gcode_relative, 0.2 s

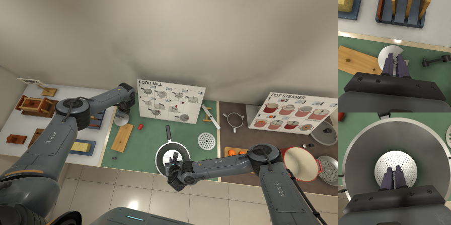R 241 -5 86, 42 16 -89, 35 -93 0, 11. L 456 418 82, -16 51 -84, 99 9 -13, 13. Base. Camera 215 11 941, 35 7 -93, 20 -98 0

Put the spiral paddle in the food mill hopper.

T1 G91 G1 X0.4 Y0.1 Z-10.1 A0.0 B0.0 C0.0 S0.0
T2 G91 G1 X0.0 Y0.0 Z0.0 A0.0 B0.0 C0.0 S0.0
